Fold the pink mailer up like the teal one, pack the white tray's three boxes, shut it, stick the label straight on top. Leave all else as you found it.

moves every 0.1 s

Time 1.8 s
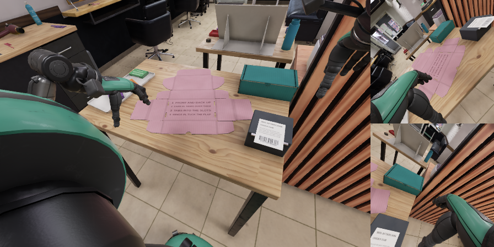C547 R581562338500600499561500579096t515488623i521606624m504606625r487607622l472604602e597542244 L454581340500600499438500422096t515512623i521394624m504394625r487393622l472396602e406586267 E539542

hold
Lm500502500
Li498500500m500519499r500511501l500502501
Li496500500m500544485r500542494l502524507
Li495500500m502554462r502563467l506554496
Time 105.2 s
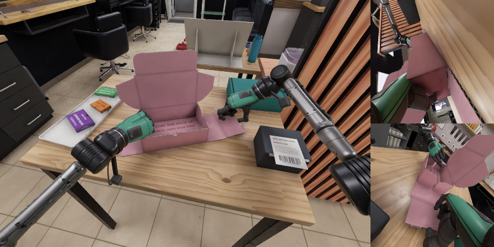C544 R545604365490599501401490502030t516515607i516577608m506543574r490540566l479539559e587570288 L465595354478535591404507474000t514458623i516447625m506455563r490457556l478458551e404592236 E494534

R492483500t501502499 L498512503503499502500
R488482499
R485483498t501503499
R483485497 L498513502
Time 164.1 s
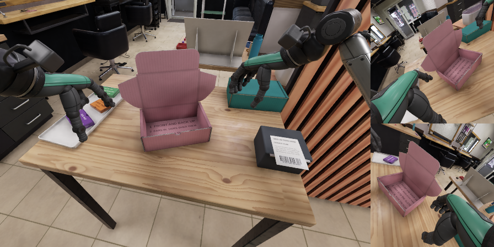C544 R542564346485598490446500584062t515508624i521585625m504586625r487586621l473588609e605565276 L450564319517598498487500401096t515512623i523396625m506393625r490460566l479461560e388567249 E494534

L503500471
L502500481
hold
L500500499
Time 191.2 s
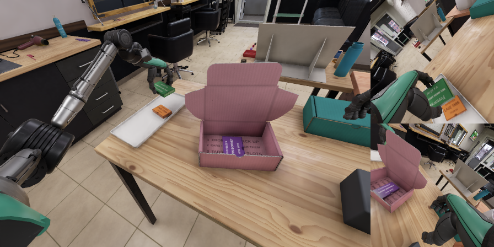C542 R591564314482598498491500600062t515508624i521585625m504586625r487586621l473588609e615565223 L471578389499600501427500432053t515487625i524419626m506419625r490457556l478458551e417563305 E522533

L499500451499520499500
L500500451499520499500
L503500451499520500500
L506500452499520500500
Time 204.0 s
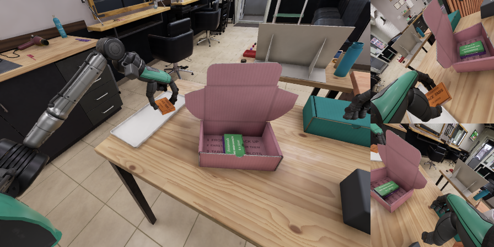C542 R591565314482598498491500600062t515508624i521585625m504586625r487586621l473588609e615565223 L478578361500600501411500455044t515486624i524427625m507428625r489458556l478459551e406566296 E522533

L520499449499518500500
L520500449499518500500
L520500450499517500500
L520499450499517500500
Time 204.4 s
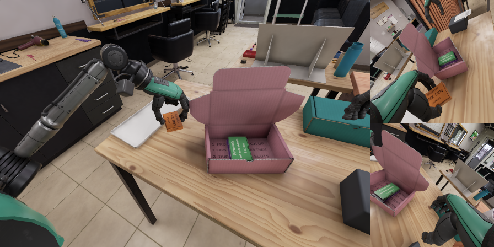C542 R591565314482598498491500600062t515508624i521585625m504586625r487586621l473588609e615565223 L486578341500600501402500478044t515486624i524427625m506428625r489458556l478459551e403568293 E522533

L521499450499517499500
L526500454499517499500
L532501461499516500500
L541502479500513500500
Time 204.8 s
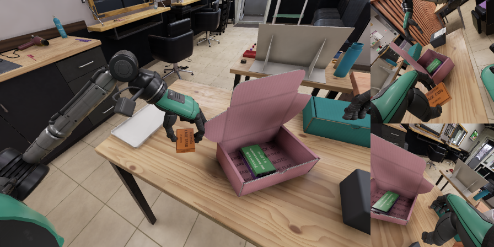C542 R591565314482598498491500600062t515508624i521585625m504586625r487586621l473588609e616565223 L497578322500600500400500502044t515486624i524427625m506428625r489458556l478459551e408571294 E522533

L548503498500508500500
L549504514499504500500
L547504521
L544503524
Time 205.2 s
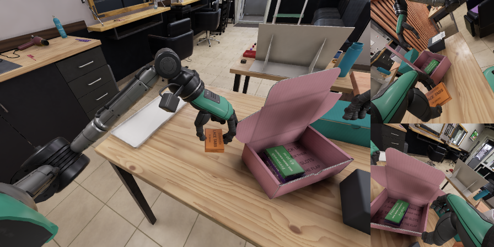C542 R591565314482598498491500600062t515508624i521585625m504586625r487586621l473588609e615565223 L517580325499600499401499510044t515486624i524427625m507428625r489458556l478459551e426573303 E522533

L540503522
L532503518
L523502513
L512501508
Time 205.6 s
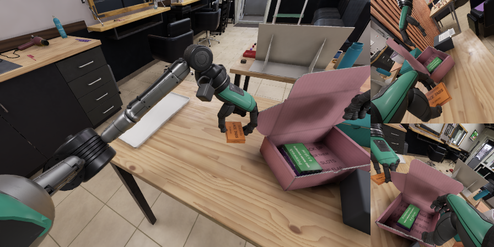C542 R591565314482598498491500600062t515508624i521585625m504586625r487586621l473588609e615565223 L530581333499600499401499510044t515486624i524427625m507428625r489458556l478459551e440571308 E522533

hold
L499500500501500499500
hold
hold
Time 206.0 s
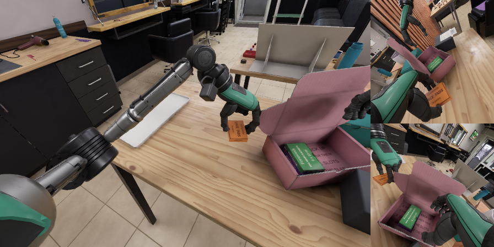C542 R591565314482598498491500600062t515508624i521585625m504586625r487586621l473588609e615565223 L531581333500600500401500510044t515486624i524427625m507428625r489458556l478459551e441571308 E522533

R494506495500499498500t500503500i500497500m500497500r500497500l500497500 L488499496
R487514490501499495500t500508500i500492500m500492500r500491500l500492500 L474499493500501500500
R479521484501499493500t500512500i500488500m500488500r500488500l500488500 L461499496500504500500
R475525481501498491500t500511500i500488500m500488500r500488500l500489500 L455498502500507500500
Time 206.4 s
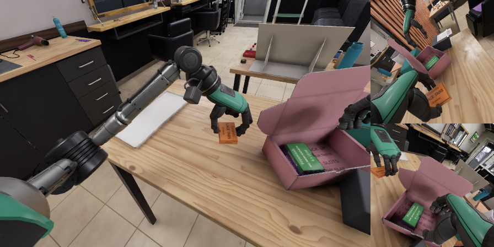C542 R587570310488599499490500599047t515516625i521577626m504578626r487578621l473579609e615567218 L522581332500600500401500512044t515486624i524427625m507428625r489458556l478459551e432572306 E522533

R475528480501498491500t500503500i500498500m500499500r500495500l500495500 L452498509500510500500
R477529482501498492500t501514498i500493499m500496499r500497500l500497500 L453498514500512501500
R485528488500499495500t500502500i500498500m500497500 L455499516500512501500
R493524494500499497500t500506498i500495499m500496499 L459498515500510500500
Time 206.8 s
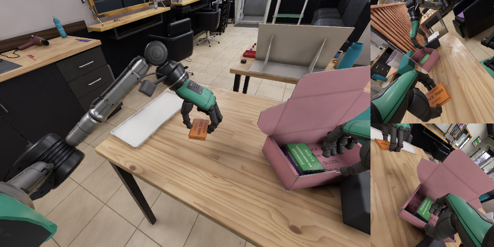C542 R579582303499600500487499599028t515527624i521569625m504571625r487571621l473573609e615570210 L503580336500600501404500528044t515486624i524427625m507428625r489458556l478459551e421570303 E522533

R498514498t500497500i500501500m500499500 L467499512499508500500
L476499509499506501500
Rt500497501 L487499505500504501500
hold
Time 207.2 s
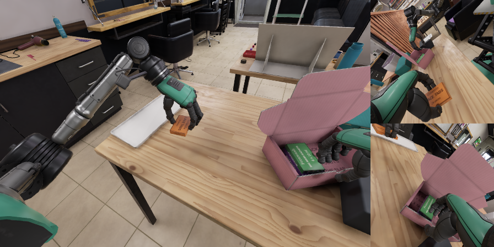C542 R578586303500600501487499599031t515524624i521570625m504570625r487571621l473573609e615570208 L492580340501600500407501536044t515486624i524427625m507428625r489458556l478459551e416568302 E522533

hold
hold
R500506500r500497500l500497500
R500513499t500506499i500498500m500499500r500495500l500495500 Lt500487499i500505499m499507498r500499500
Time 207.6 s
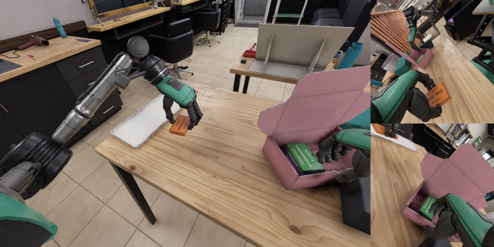C542 R578586303500600501487499599031t515524624i521570625m504570625r487570621l473572609e615570208 L492579340500600500407500537044t515486624i524427625m507428625r489458556l478459551e416568302 E522533

R500516499t500502500i500499500m500498500r500498500l500498500
R500514499500499500500t500506500i500494500m500493500r500495500l500495500
R500510500t500502500i500491500m500490500r500495500l500495500
R501506500t500503500i500496500m500495500r500495500l500495500
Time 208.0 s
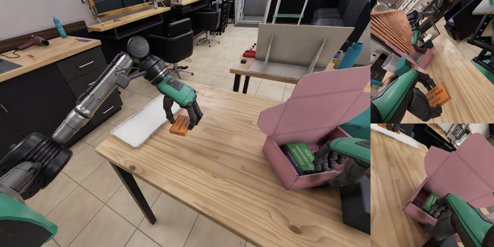C542 R578592303500600500486500599020t515529624i521564625m504563625r487564622l473566609e614571205 L492579340500600500407500537044t515486624i524427625m506428625r490457556l478459551e416568302 E522533

Rt500503500i500495500m500496500r500496500l500496500
hold
Rt500503500
Rt500503500i500495500m500495500r500495500l500495500
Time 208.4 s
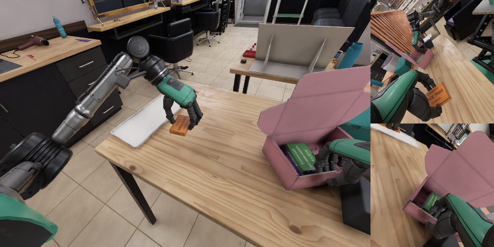C542 R578593303500600500486500599013t515532624i521559625m504560625r487560621l473562609e614572205 L492579340500600500407500537044t515486624i524427625m506428625r490457556l478459551e416568302 E522533

Rt500503500l500495500
Rt500503500i500495500m500495500r500495500l500494500
Rt500503500i500495500m500495500r500495500l500495500
Rt499503501i500495500m500499500r500495500
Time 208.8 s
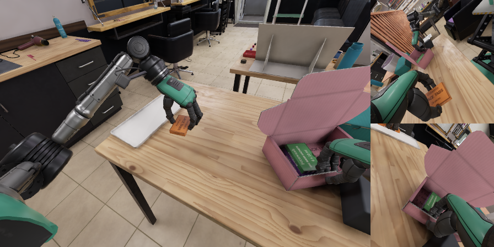C542 R578593303500600500486500599003t516536624i521554626m504554626r487554622l473555610e614572205 L492580340500600500407500537044t515486624i524427625m506428625r490457556l478459551e416568302 E522533

Rt499504501r500499500
Rt500504499i499497499m500498499r500498499l500496500
Rt502513494i499492496m500495498r501497499l500495500
Rt503522490i499488494m500492497r501496498l501498499
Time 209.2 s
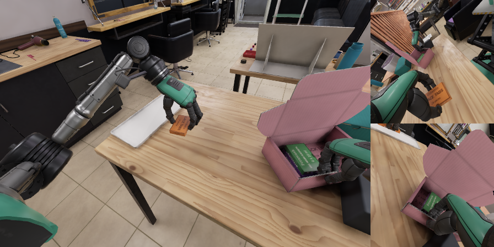C542 R578593303500600500486500599000t515537624i521551625m504553625r487553622l472552610e614572205 L492580340500600500407500537044t515486624i524427625m506428625r490457556l478459551e417568302 E522533

Rt503524489i499487494r501496498l501496499
hold
Rm501494497l501497499
Rl502496499
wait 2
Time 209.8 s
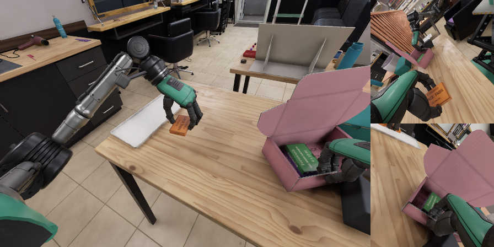C542 R578593303500600500485500599000t515538624i521551625m504552625r488552621l472551610e614572205 L492580340500600500407500537044t515486624i524427625m506428625r490457556l478459551e416568302 E522533

R492499503500502500500
R485499507500503500500
R478499508500503501500
R476499508500504501500
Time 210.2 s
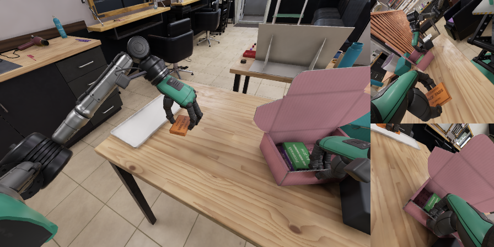C542 R573593305500600500488500599000t516539624i521551625m504551625r488550621l473549610e612574210 L492579340500600500407500537044t515486624i524427625m506428625r490457556l478459551e416568302 E522533

R472499508500506500500t502523490i498486494r500499500l500500499
R469499509500507500500
R467499508500507500500
R465499507500508500500
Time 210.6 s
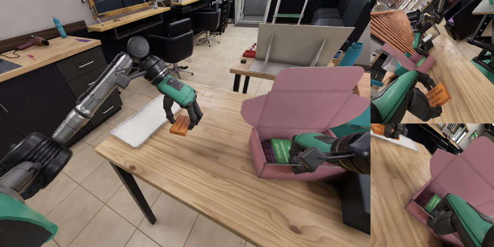C542 R561593308500600500497500600000t515539623i517552625m504551625r488550621l473548609e606580221 L492579340500600500407500537044t515486624i524427625m506428625r490457556l478459551e416568302 E522533

R463499507500509500500i503485493
R463499507500510500500
R463499508500511500500
R464499508500511500500
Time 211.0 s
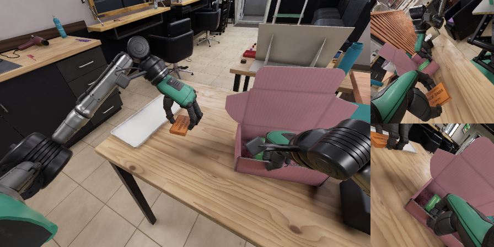C542 R546593311500600500512500599000t516539624i520552625m504551625r488550621l473548609e596585234 L492579340500600500407500537044t515486624i524427625m506428625r490457556l478459551e416568302 E522533

R465500508500511500500i500485494r500498499
R467500507500510500500
R470499508500510500500
R473499508500509500500t500523490i496487494
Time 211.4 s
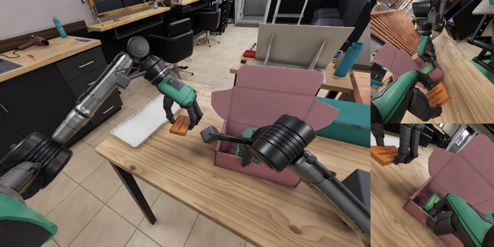C542 R532593315500600500527500596000t517538624i525551626m504550625r488549621l473549609e584587245 L492579340500600500407500537044t515486624i524427625m506428625r490457556l478459551e416568302 E522533

R476499508500508500500e479497520
R481499507500507500500e487493517
R489499504e494494511
hold
